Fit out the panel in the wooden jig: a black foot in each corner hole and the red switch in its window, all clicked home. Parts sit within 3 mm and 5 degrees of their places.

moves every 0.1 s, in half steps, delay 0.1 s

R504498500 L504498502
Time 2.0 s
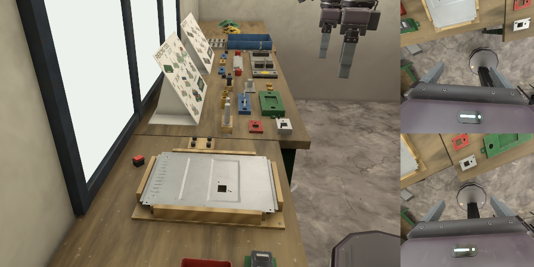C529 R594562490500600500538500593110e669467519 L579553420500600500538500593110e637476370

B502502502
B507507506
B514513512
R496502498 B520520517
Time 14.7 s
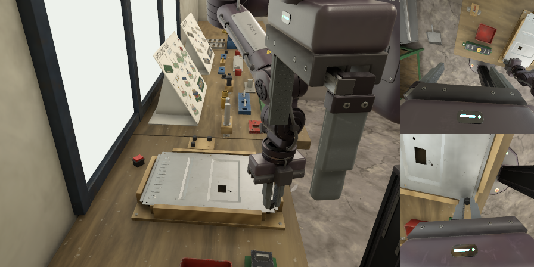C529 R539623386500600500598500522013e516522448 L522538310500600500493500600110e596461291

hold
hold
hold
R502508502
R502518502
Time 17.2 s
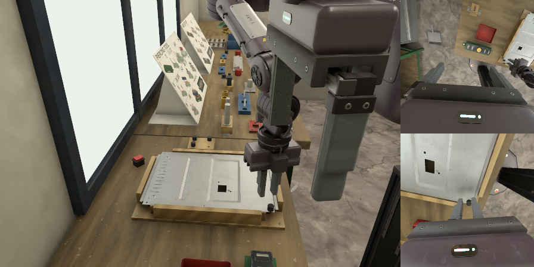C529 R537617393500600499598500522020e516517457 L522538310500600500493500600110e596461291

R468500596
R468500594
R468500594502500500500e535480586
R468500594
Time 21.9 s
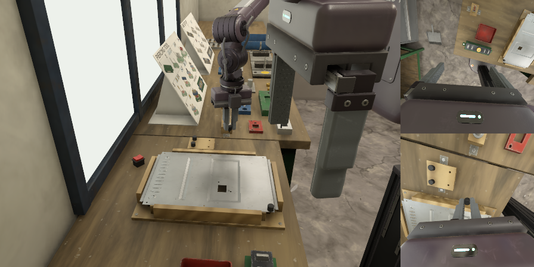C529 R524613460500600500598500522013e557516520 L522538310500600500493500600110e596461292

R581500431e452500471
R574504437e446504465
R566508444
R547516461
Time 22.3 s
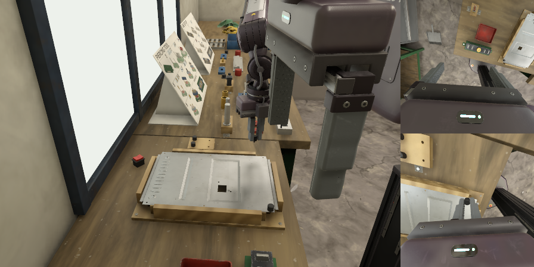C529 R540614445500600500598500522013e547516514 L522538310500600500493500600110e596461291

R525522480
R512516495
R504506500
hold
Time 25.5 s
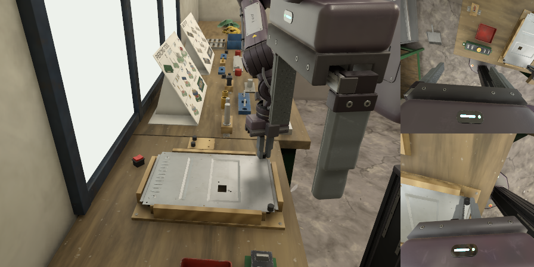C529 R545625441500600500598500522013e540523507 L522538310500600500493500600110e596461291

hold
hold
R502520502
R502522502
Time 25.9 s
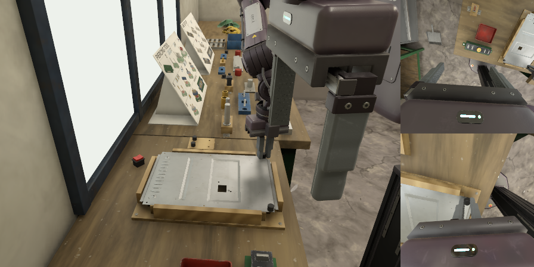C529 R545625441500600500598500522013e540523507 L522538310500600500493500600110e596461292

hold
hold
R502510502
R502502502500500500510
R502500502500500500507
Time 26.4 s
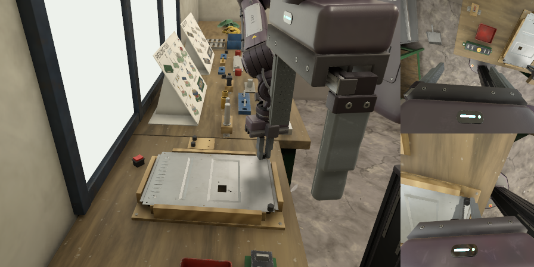C529 R545626441500600500598500522013e540523507 L522538310500600500493500600110e596461292

hold
hold
R504496500
R504480500
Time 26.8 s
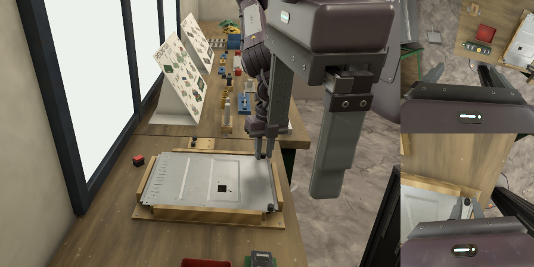C529 R545626441500600500598500522023e540523507 L522538310500600500493500600110e596461292

R496464504500500502511
R475456512
R454458525e523466523
R434474536e525472522
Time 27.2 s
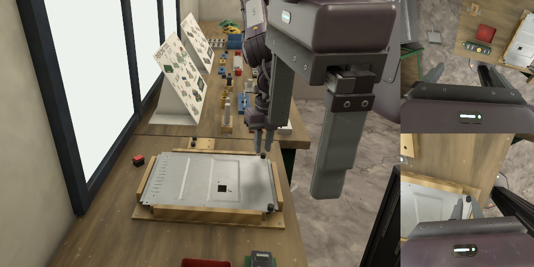C529 R542619442500600500598500522020e542520510 L522538310500600500493500600110e596461291

R421492541
R415500543
R415500543
R415498541500500500500
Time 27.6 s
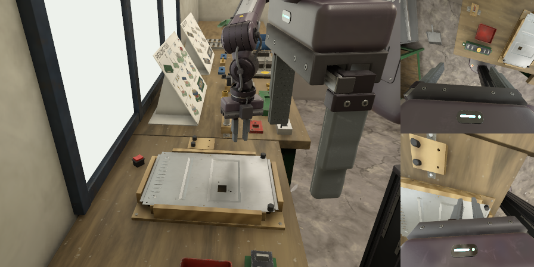C529 R525616451500600499598500522020e548516514 L522538310500600500493500600110e596461292

R415498541
R417500541
R419502541e477494481
R430514536e471496476
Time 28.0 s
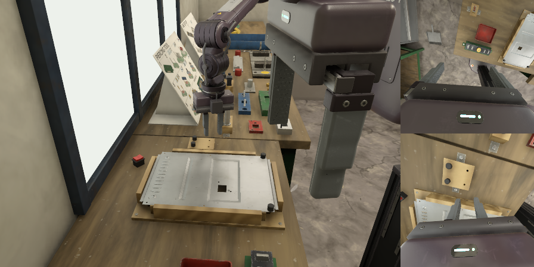C529 R506616460500600499598500522031e547515513 L522538310500600500493500600110e596461292

R444528529
R471536516
R492532505
R500518502
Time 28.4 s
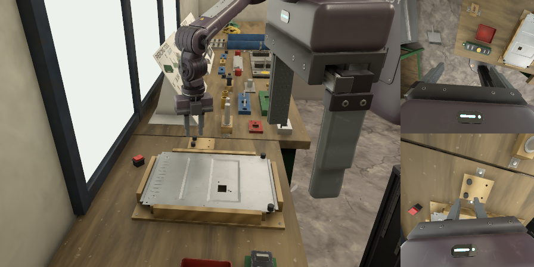C529 R494621466500600499598500522031e542516509 L522538310500600500493500600110e596461292

hold
hold
hold
R502518498
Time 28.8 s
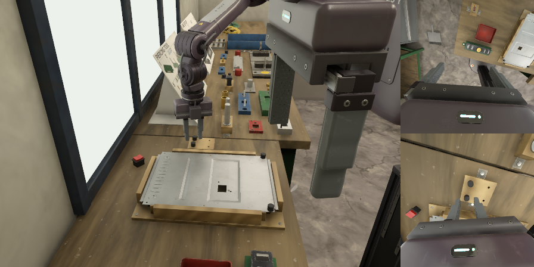C529 R493624466500600499598500522031e541517509 L522538310500600500493500600110e596461292

R500534496500500500469
R500528498
R502514500
hold
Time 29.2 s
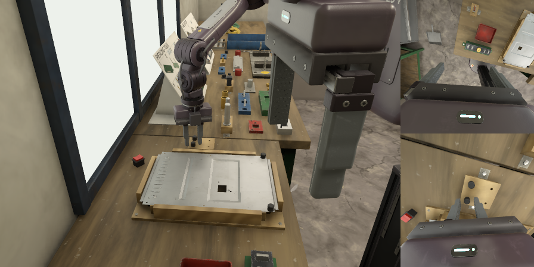C529 R493629466500600499598500522031e540519508 L522538310500600500493500600110e596461292

hold
hold
hold
hold
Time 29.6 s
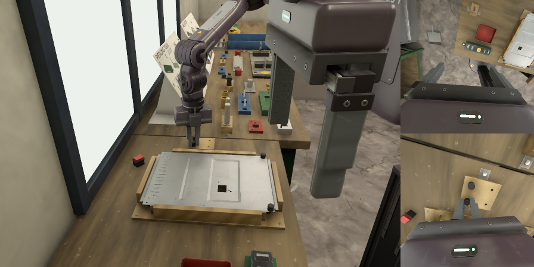C529 R493630466500600499598500522013e540519508 L522538310500600500493500600110e596461292

R502478500
R500454496
R495434482
R490426463
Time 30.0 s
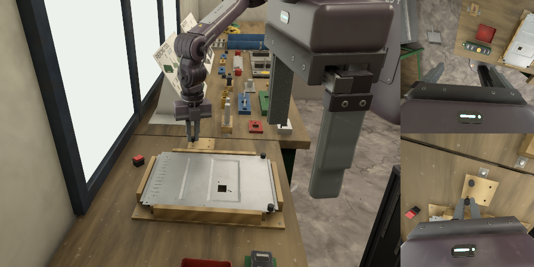C529 R493623465500600499598500522013e541517509 L522538310500600500493500600110e596461292

R480444435
R470472410
R464490400
R464498398
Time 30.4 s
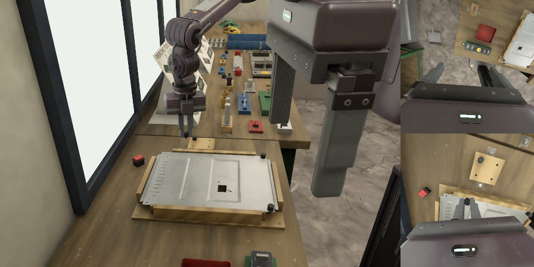C529 R487613449500600499598500522013e534513501 L522538310500600500493500600110e596461292

R466498398e446504410
R466498398e452504407
R466498400e458504399
R466498400e467512396
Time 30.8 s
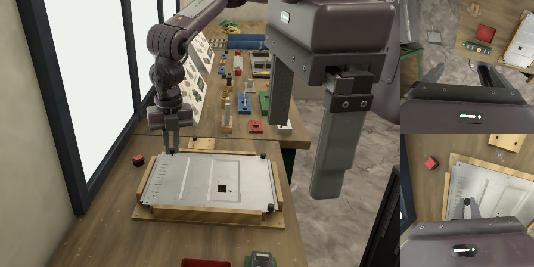C529 R479613426500600500598500522013e522514482 L522538310500600500493500600110e596461292

R464498400e473514396
R466500402
R470502410
R475508422
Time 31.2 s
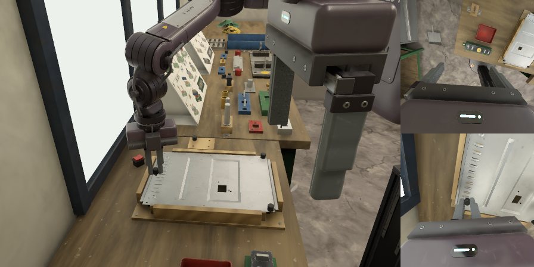C529 R470613404501600500598500522013e516516459 L522538310500600500493500600110e596461291

R483516447
R492520473
R496514494
R500504502
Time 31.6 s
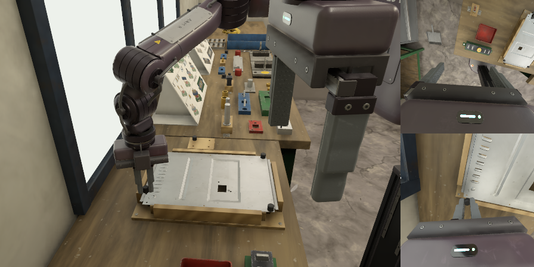C529 R467617393500600500598500522013e517521443 L522538310500600500493500600110e596461291

hold
hold
hold
hold
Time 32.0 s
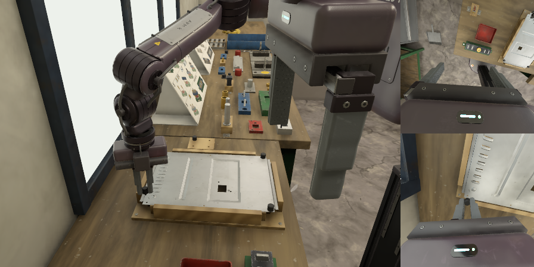C529 R467618393500600499598500522013e517521442 L522538310500600500493500600110e596461291

R504498504
hold
hold
hold
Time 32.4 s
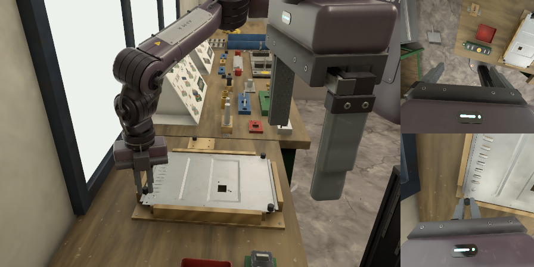C529 R467618393500600499598500522013e517521442 L522538310500600500493500600110e596461291

hold
R504498502
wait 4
R504510502
R504522502
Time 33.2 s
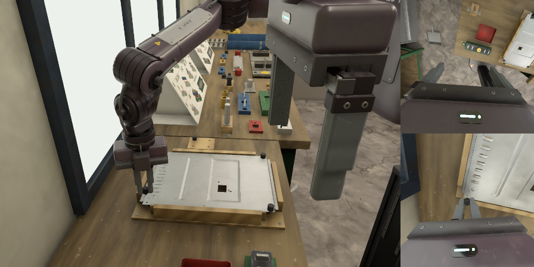C529 R467618393500600499598500522013e517521442 L522538310500600500493500600110e596461291

R504524502
R502518502
R502514502
R504510502
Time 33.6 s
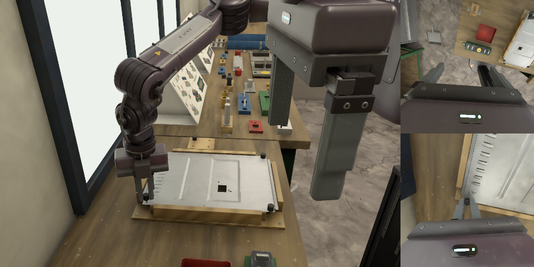C529 R467623393500600499598500522013e517524441 L522538310500600500493500600110e596461291

hold
R504502502
hold
hold
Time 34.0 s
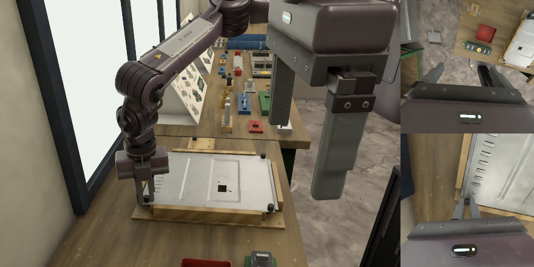C529 R467624393500600499598500522013e517525440 L522538310500600500493500600110e596461291

R504510502
R504520502
R504522502
R504528502
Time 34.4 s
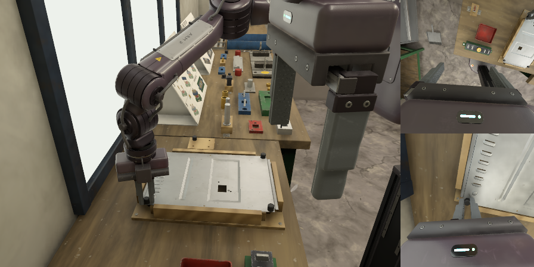C529 R467625393500600500598500522013e518526440 L522538310500600500493500600110e596461291

R504530502
hold
hold
hold
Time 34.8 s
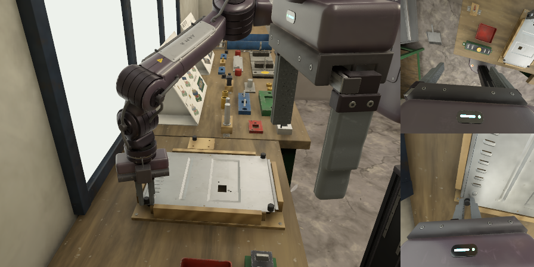C529 R467626393500600500598500522013e518527438 L522538310500600500493500600110e596461292

R504512502
R504500502500500500510
R504498502500500500507
hold
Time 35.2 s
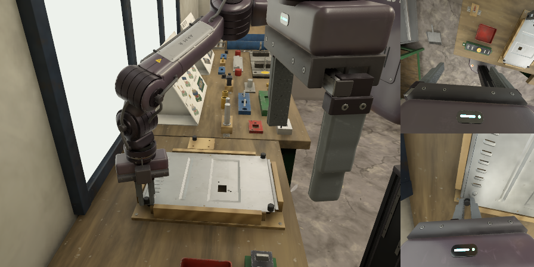C529 R467626393500600500598500522013e518526439 L521539310500600500493500600110e596461292

hold
R504494504
R504476504
R505460510500500500511
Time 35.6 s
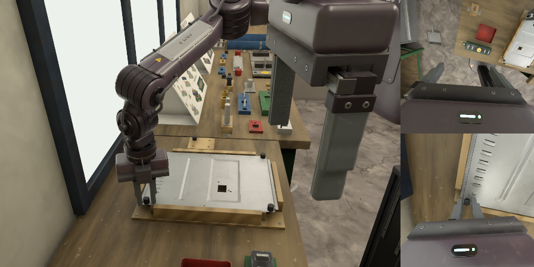C529 R467625393500600500598500522020e517526440 L522538310500600500492500600110e596461291

R514454535
R522458564
R529472586
R534490598
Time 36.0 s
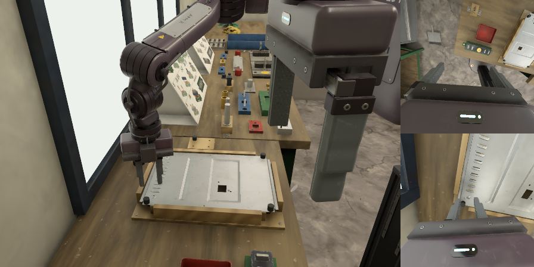C529 R470616402499600500598501522031e516519452 L522538310500600500493500600110e596461291

R536498602
R536500600
R536500600
R534500600
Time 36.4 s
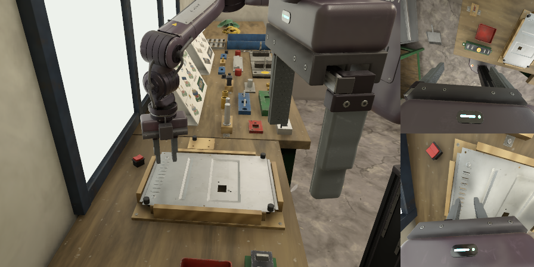C529 R477615425500600500598501522031e519516475 L522538310500600500493500600110e596461291

R536500600
R536500602
R534500600
R534500600
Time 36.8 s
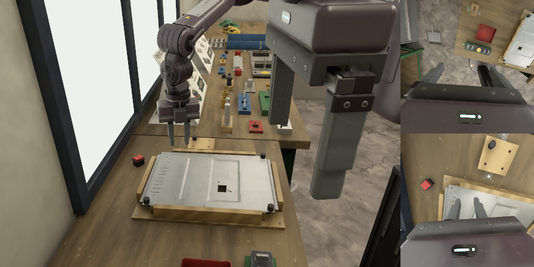C529 R485615447500600500598501522031e529514494 L522538310500600500493500600110e596461291

R536500600
R534500598
R531514586
R524528568
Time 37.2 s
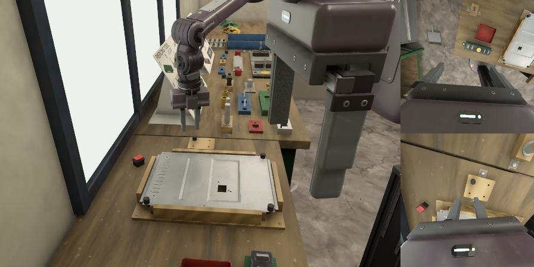C529 R492616469499600499598501522031e542514510 L522538310500600500493500600110e596461291

R516534539e511506509
R507532514
R502520502500500500500
hold
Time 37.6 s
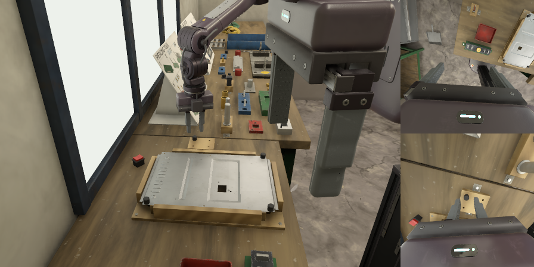C529 R494623476500600500598500522031e547516513 L522538310500600500493500600110e596461291

hold
hold
R502498500
hold
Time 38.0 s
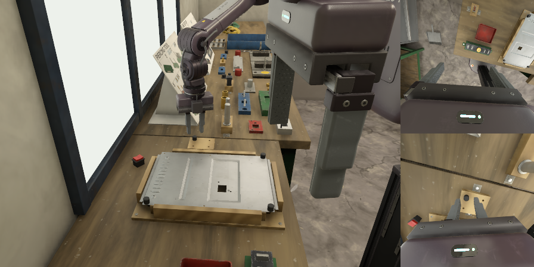C529 R494624476500600499598500522031e547516513 L522538310500600500493500600110e596461291

R500498498
R498498498
R500498498
hold
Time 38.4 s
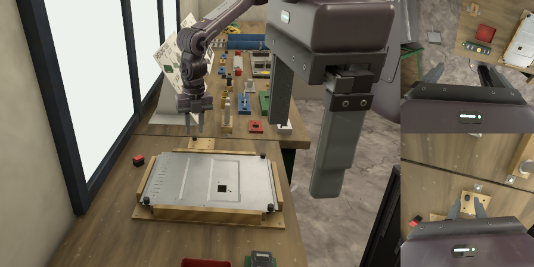C529 R494624476500600499598500522031e547516513 L522538310500600500493500600110e596461291

hold
hold
R502520498
R502538498500500500469
R502530498
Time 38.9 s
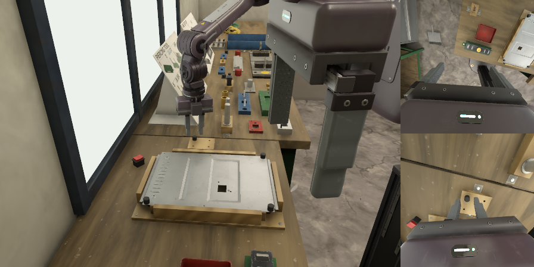C529 R494627476500600499598500522031e546517513 L522538310500600500493500600110e596461291

R500512500
R500502500
hold
hold
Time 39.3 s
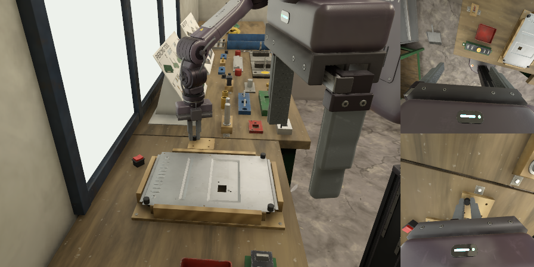C529 R494630476500600499598500522013e545519512 L522538310500600500493500600110e596461291

hold
hold
R502480500
R500458498
R495438488
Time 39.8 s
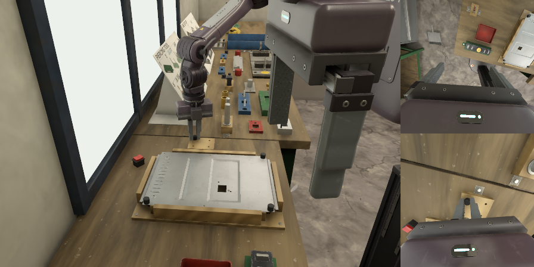C529 R494628476500600499598500522013e545518512 L522538310500600500493500600110e596461291

R485430477
R467444454
R452466435
R443484424
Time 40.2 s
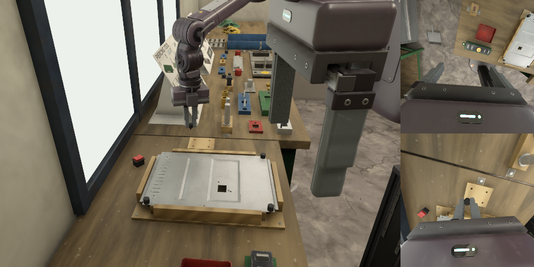C529 R490615471500600499598500522013e543514511 L522538310500600500493500600110e596461291

R443496422
R448504429e442500428
R456508439
R470516460
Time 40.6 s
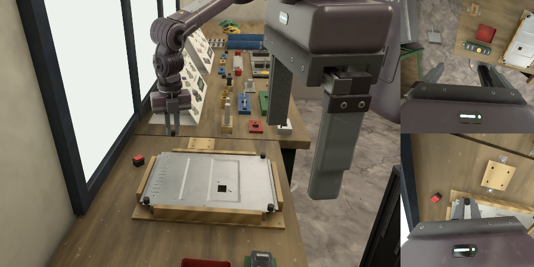C529 R477614454501600500598499522013e530513496 L521538310500600500493500600110e596461291

R487522481
R496514494
hold
hold
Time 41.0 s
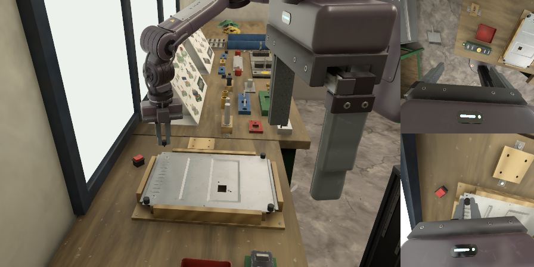C529 R472618448500600500598500522013e525515489 L522538310500600500493500600110e596461291

hold
hold
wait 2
R504498502
hold
